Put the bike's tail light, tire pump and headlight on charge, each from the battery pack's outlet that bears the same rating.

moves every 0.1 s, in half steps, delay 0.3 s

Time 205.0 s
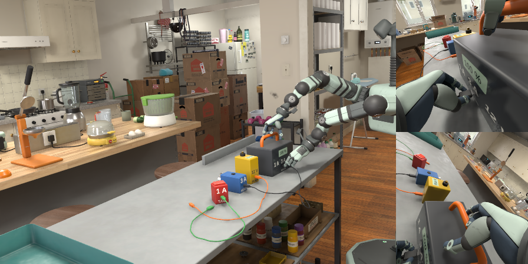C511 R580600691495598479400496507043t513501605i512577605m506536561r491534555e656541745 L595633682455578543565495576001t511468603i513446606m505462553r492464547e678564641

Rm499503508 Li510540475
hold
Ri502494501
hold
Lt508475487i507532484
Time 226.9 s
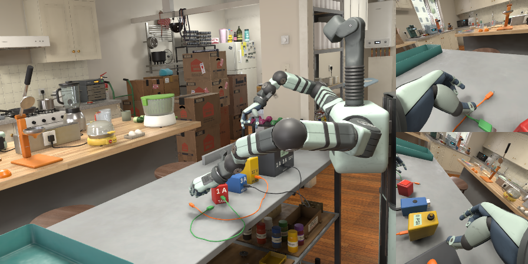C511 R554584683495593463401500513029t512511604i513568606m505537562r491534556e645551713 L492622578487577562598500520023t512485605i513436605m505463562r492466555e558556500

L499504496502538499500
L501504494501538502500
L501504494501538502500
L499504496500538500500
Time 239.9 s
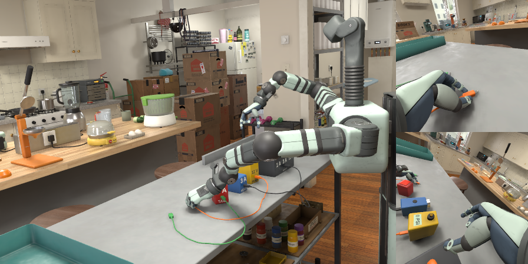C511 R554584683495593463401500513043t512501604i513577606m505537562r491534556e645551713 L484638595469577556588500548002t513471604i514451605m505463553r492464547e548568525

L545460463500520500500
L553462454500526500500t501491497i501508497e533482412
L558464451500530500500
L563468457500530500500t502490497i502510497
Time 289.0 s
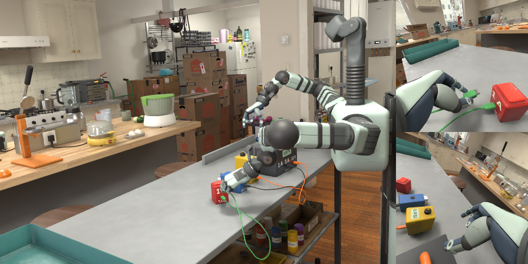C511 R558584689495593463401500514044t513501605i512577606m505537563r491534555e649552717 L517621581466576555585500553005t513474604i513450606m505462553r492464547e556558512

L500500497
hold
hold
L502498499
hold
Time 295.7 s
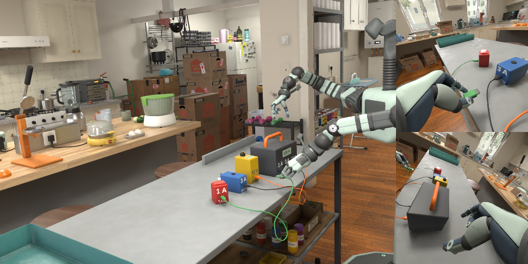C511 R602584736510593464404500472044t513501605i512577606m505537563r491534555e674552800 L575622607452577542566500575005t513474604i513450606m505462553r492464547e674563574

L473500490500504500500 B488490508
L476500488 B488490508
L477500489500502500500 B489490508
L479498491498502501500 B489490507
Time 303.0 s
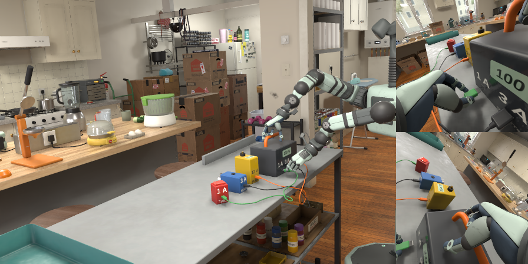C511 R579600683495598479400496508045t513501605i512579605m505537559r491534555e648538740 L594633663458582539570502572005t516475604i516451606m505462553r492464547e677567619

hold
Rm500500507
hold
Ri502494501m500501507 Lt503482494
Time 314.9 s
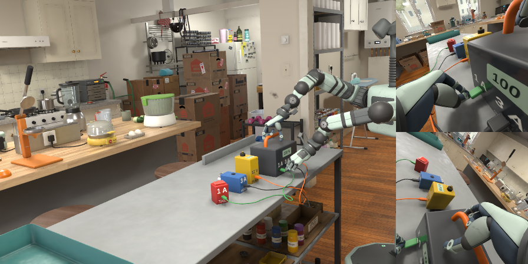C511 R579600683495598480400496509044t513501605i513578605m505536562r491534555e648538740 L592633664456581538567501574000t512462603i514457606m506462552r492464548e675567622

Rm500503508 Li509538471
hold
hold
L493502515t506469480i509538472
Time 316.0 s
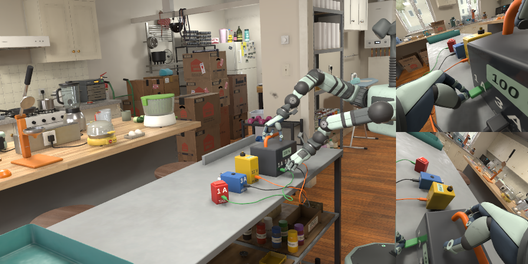C511 R579600683495598479400496508043t513501605i513577606m505536562r491534555e648538740 L593633664457581539569501572005t513473604i513448605m506463560r492465553e676567621

Ri503486500 Lt500498500i500502500
Lm500500501
Ri503487500 L496500501i500503500
L492500503
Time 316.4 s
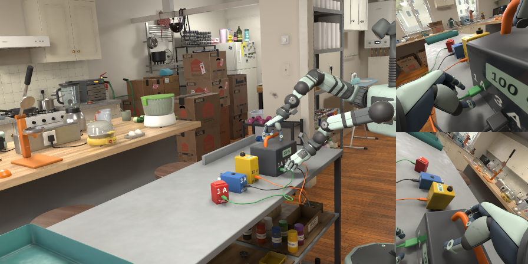C511 R579600683495598479400496508043t513501605i513577606m505536561r491534555e648538740 L593633664457581540569501572016t513480604i513440605m505463561r492466555e676567620

L490502507
L487502509
L489502508
Ri502487501m500503509
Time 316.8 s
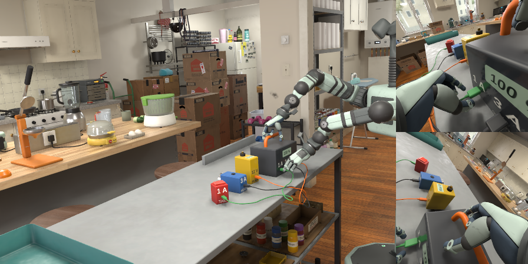C511 R579600683495598479400496508043t512501605i513577605m505536561r491534555e648538740 L592633665457581540569501572014t513479604i513441605m505463562r492466555e675567621

L497502500
hold
hold
hold
Ri502488500 Lt500497500i500502500
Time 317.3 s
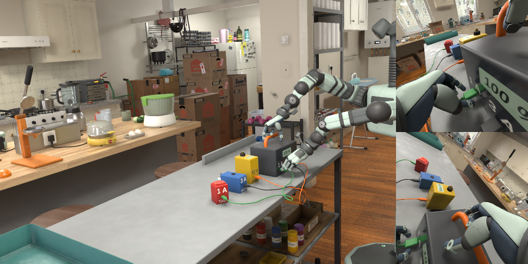C511 R579600683495598479400496508043t512501605i513577606m505536562r491534555e648538740 L590633666457581540569501572014t513479604i513442605m505463562r492466555e675567623

Lt500496500i500503500
L499504498t500496500i500503500
Lt500496500i500503500
L499502498t500496500i500503500
Rm500503509 Lt500496500i500503500
Ri503488501 Lt500501500i500504500
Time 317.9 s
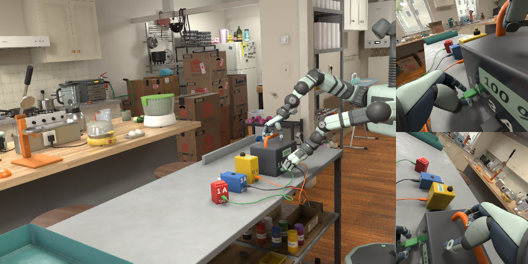C511 R579600683495598479400496508043t512501605i512577605m505536562r491534555e648538740 L590633666457581540569501572008t513475604i513445605m505463562r492466555e675567623

hold
Lt501485495i502512496m500500499r500500499
Lt503469486i504525488m500500497r500500497
Lt505460477i507534479
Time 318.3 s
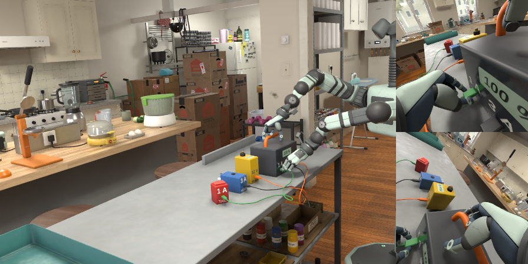C511 R579600683495598479400496508043t512501605i512577605m506536562r491534555e648538740 L590633666457581540569501572007t513475605i513447605m505463562r492466555e675567623

Ri503488501 Lt505462478m500500497r500500498
Li506534478m500500497r500500498
Lr500500498
Lt506463478m500500497r500500498
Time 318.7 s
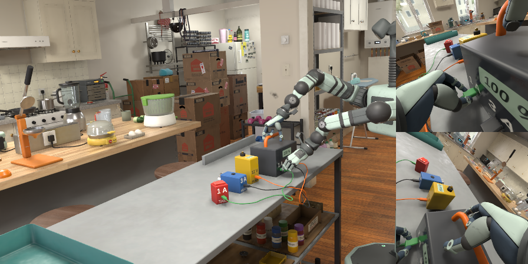C511 R579600683495598479400496508043t512501605i513578605m506536562r491534555e648538740 L590633666457581540569501572003t513471604i514449605m505463557r492466551e675567623

hold
Rm499503508 Lm500500498r500500498
Lm500500498
L500502497
Rm500503508 L501502494m500499498r500499499
Ri502488500 L501502494
L503502493
Lr500499499
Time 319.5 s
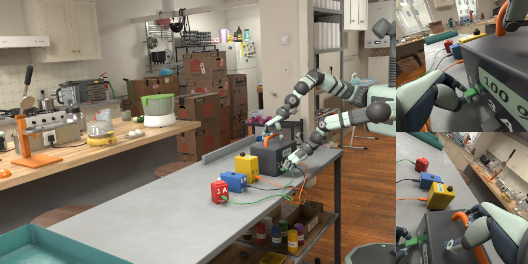C511 R579600683495598479400496508043t512501605i513577605m505536562r491534555e648538740 L590633666457581540569501572003t513471604i514449605m505462553r492465548e675567623

hold
Ri503489501
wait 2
Rt500496500i503493502 Lt502479492i503519492
Rt500493500i503498503 L501502494t499500500i500501500
Rt500491499i503502501 Lt500501500i499500500
Rt500493499i503504500 L499502496500500500500i499500500
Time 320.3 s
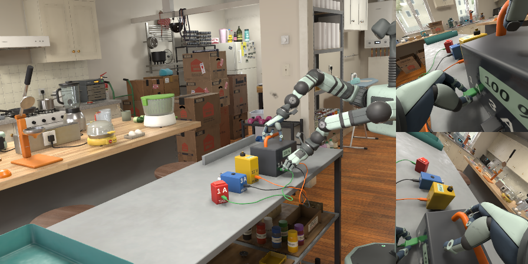C511 R579600683495598479400496508044t512500605i513578605m505536562r491534555e648538740 L591633666457581540569501572003t514471604i514449605m505462552r492464547e675567623

Ri502504499 Lt500500499i500500499
Ri501503499 Li500499499
Ri500503499 Lt500504500i500495500
Rt500499500i500503499m499501507 Lt499510500i499490500m500501504r500501504
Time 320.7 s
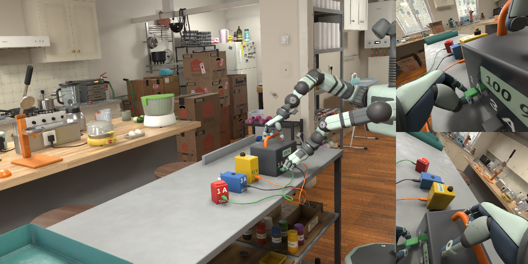C511 R579600683495598479400496508058t512491604i515585606m505537563r491534555e648538740 L591633665457581540569502572007t514474604i514447605m505462552r492464547e675567623

Ri500504499 Lt499512500i499489500m500500505r500502505
Ri498503499m500501506 Li499492500m500500505r500502505
Lm500500505r500501504
Rm500500506 Li500499500m500501504r500500503
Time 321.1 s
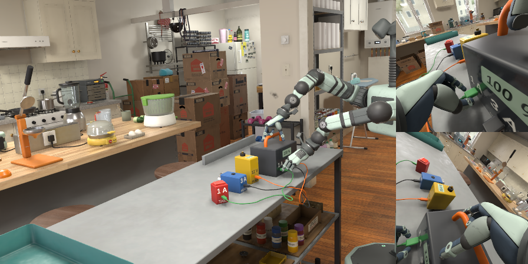C511 R579600683495598479400497508060t512489603i515587605m505537563r491534555e648538740 L591633665457581540569502572020t513483604i513438605m505463556r492465550e675567623

L498502501m500501504
Ri499500500 L497502502r500500501
Rm499500506 L497502502r500500501
hold
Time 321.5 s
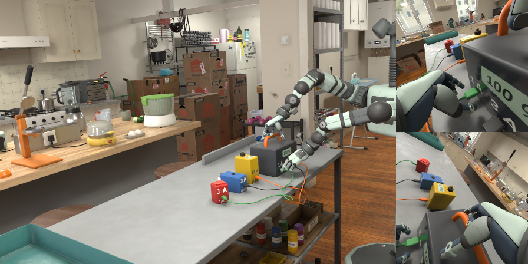C511 R579600683495598479400497508061t512489603i513589604m505537562r491534555e648538740 L591633665457581540569502572026t513487604i513434605m505463561r492466555e675567623

R506538495m500500505 L499500498
R506532495 L500498497
R505522496 L501488494e501500492
R503510500 L506474491
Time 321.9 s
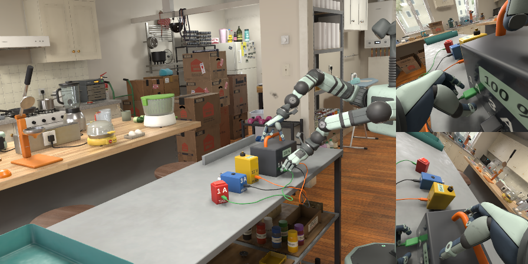C511 R579600683495598479400497508061t512489603i513589604m505536562r491534555e648538741 L591633666457581540569502572026t513487604i513434605m505464563r492466555e675567623

R501496502 L512460489
R498480504 L516448488
R496462505m500500503 L521444485
R500450507m500500498 L530440480
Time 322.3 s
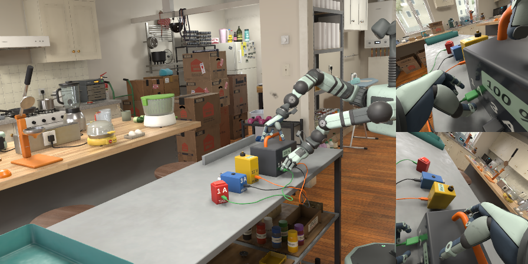C511 R579599683498598479400499507060t512489603i513589604m505535565r491534555e648537741 L592628664457581540569501572026t513487604i513434605m505464563r492466555e676565620

R504446505m500500496 L538438475
R504440502 L547440469
R509440496m500501497 L549446465
R518442487 L549448465
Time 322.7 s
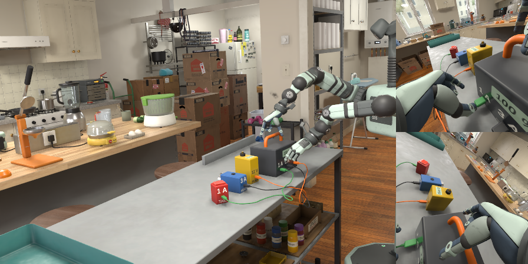C511 R578592684499598479400500506060t512489603i513589604m505536566r491534555e651533740 L596617660457581540569501572026t513487604i513434605m505464563r492466555e681557614

R529444479 L539456472e531486468
R538444475 L526470481e520492480
R538452475 L514486492e509498491
R532462479 Le502500499
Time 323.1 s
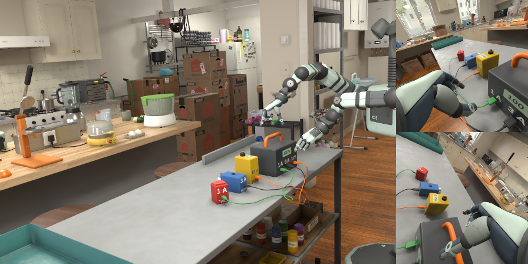C511 R581577681498598479400500506061t512489603i513589604m505537562r491534555e655528737 L607604653457581540569501572026t513487604i513434605m505464563r492466555e689550605

R519476489 L501500502
R509490496
hold
hold
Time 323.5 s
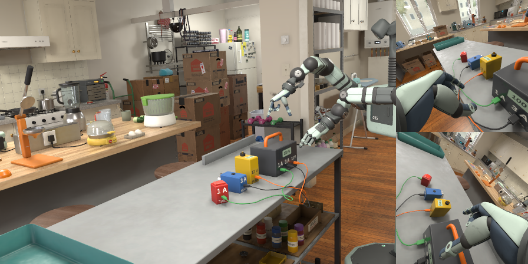C511 R588569676498598479400500506061t512489603i513589604m505537562r491534555e660524733 L608602651457581540569501572026t513487604i513434605m505464563r492466555e690550604

hold
R502500503
L505498504
R502502503
L505498504
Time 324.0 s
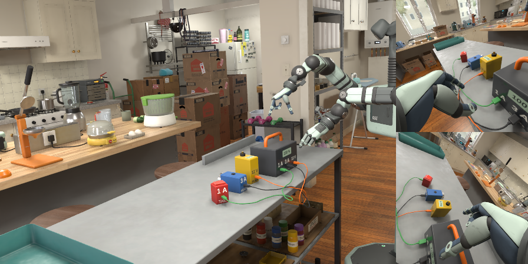C511 R588568676498598479400500506061t512489603i513589604m505537562r491534555e660524733 L608602651457581540569501572026t513487604i513434605m505464563r492466555e690550604

hold
hold
hold
B504503499
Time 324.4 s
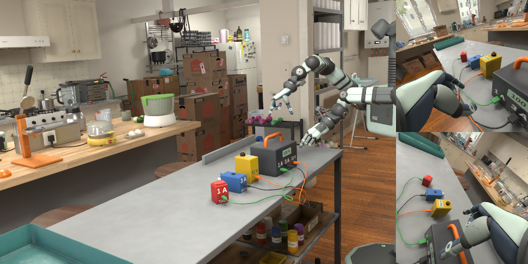C511 R588569676499598479400500506061t512489603i513589604m505537562r491534555e660524733 L609602652457581540569501572026t513487604i513434605m505464563r492466555e690549604

B512509496
B523517492
B533525488
B540531486
B545534485
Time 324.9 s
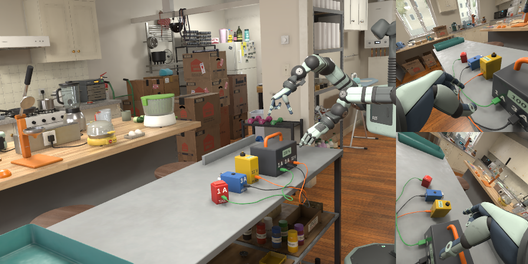C511 R586568675498598479400499507061t512489603i513589604m505537562r491534555e656524729 L606601650457581540570502572026t513487604i513434605m505464563r492466555e685550600

B546534485
B544533485
B539530486
B533525488
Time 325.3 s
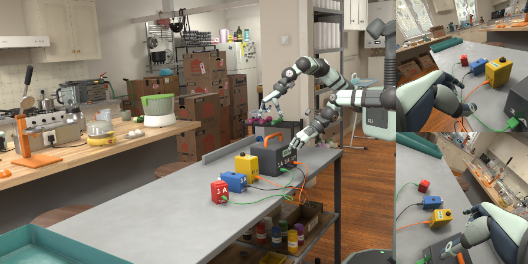C511 R567569661497598479401500512061t512489603i513589604m505537562r491534555e643524714 L587603635460581542573501568026t513487604i513434605m505464563r492466555e666550584

B524517492
B512509496
hold
hold
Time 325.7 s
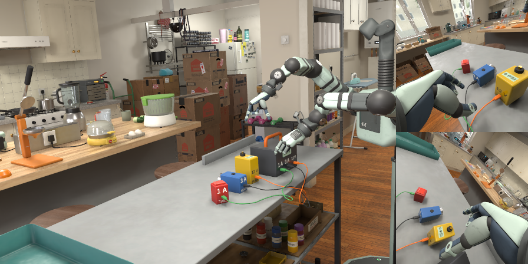C511 R556569653497598480401500515061t512489603i513589604m505537562r491534555e632524703 L574602627461581544576501566026t513487604i513434605m505464563r492466555e651549572

hold
hold
R495506496
hold
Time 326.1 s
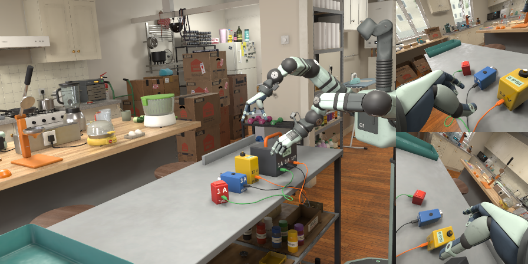C511 R556568653496598479401499516061t512489603i513589604m505537562r491534555e632524703 L574601627461581544576502565026t513487604i513434605m505464563r492466555e650549572

hold
hold
hold
hold
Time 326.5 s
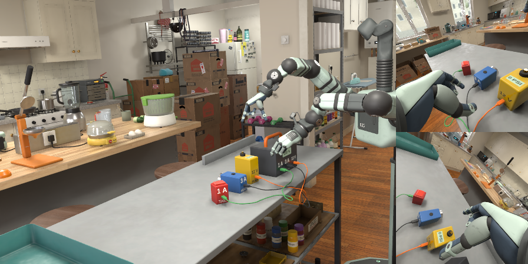C511 R554569652497598480401500516061t512489603i513589604m505537562r491534555e632524702 L573603626461581544576501565026t513487604i513434605m505464563r492466555e650549571

R500506500500496500500t500503501i500497501 L502502496t500496500i500503500
R500512500500490500500t500506502i500495502 L505506489t500495500i500505500
R500520503497484500500t500519504i500481504m500500498r500500498 L510508480
R498528504496478501500t500501500i500499500m500499500r500500501 L514512472t500491499i501509499m500500499r500500499
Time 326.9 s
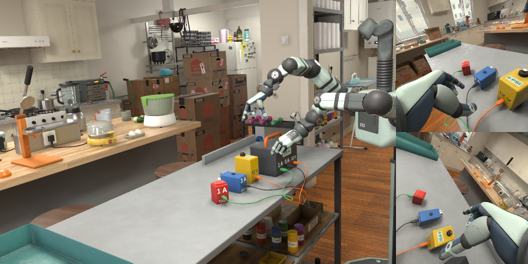C511 R555569653497598479401500515061t512489603i513589604m505537562r491534555e632524703 L573602626461581544576501565025t513487604i513434605m505464563r492466555e650550571

R495538504494470499500 L517516465t500500501i500500501m500499500r499500500
R494544502494466499500m500500501r500500501 L516516461t500497500i500504500m500499500r500499500
R492546503494466499500 L516516464t500502500i500498500m500500501r500500501
R492544503494466499500i500505499 L513512471t500501500i500499500
